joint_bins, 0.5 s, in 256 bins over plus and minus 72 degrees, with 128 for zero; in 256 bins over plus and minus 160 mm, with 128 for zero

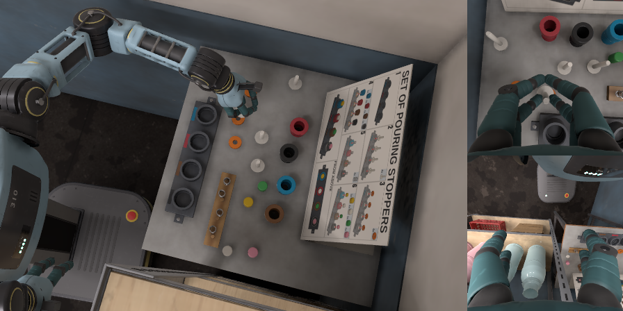R joints 106 42 -54 132 -46 113 -167, 234 -133 348, 0 0 -100, 0 100 0, 112, tips 19 -66 131, 19 66 131, -19 66 131, -19 -66 131. L joints 20 61 -14 104 -123 79 -73, 530 396 97, 44 -1 -90, -3 -100 0, 0, tips 19 6 131, 19 -7 131, -19 -11 131, -19 14 131. Torso joints 685. Base. Camera 573 -37 1295, -5 24 -97, 99 16 -1

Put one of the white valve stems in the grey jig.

128 128 128 128 128 128 128 255 128 128 128 128 128 128 128 128 128 128 128 128 68 132 179 160 130 127 138 1 128 128 128 128 127 128 128 127 128 128 129 128 128 128 128 128
